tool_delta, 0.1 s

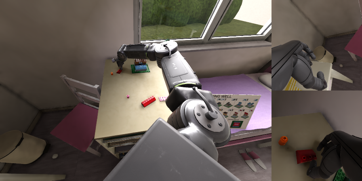R -132 441 657, 0 100 0, -47 0 88, 16, tips 15 19 91, 14 59 92, 5 37 63, -8 34 55, -18 33 50. L -584 307 -30, 1 100 0, 77 -1 -63, 22, tips 14 -16 90, 13 -63 92, 5 -37 63, -8 -34 55, -18 -33 50. Base. Head -45 48. Camera 1294, 0 74 67, 100 0 0

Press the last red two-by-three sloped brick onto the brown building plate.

R501500503500500499501t500500500i500500500m500500499l500500500 L500500500500500500501t501500500i500500500m500500499r500500500l499500499 B500500500 E500500
